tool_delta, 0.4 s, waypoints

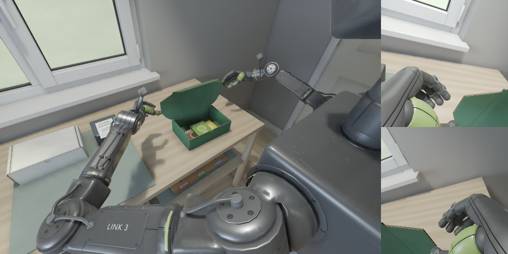R 200 463 835, -78 55 -31, -37 1 93, 31, tips 15 24 124, 21 70 125, 4 70 125, -13 70 122, -27 72 109. L -138 462 601, 58 57 58, 70 1 -71, 32, tips 15 -23 124, 21 -70 125, 4 -70 126, -12 -71 122, -27 -73 110. Base. Camera 1425, 1 68 73, 100 -2 0

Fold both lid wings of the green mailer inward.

R500500500500500500501t500500500m500500500r500501500l499499500 L502491501501503500499t500499500i500500500m500500500r500500500l500500500 B500500500
